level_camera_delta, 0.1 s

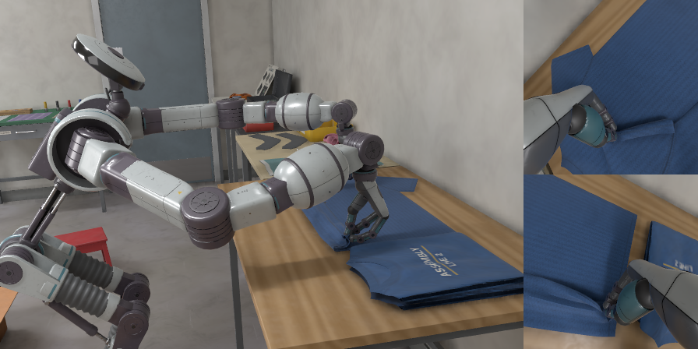R 226 571 1318, -55 83 5, 83 55 -8, 0, tips 19 48 153, 30 57 153, 5 63 154. L 250 566 1821, -58 82 3, -81 -58 6, 0, tips 20 -51 154, 28 -67 155, 6 -63 154. Base. Camera 608, -1 28 96, 100 5 0

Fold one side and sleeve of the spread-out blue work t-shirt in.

R505503501500500504500t507535483i499479489m501488493 L507506500501502507500t505463482i501524489m501511494
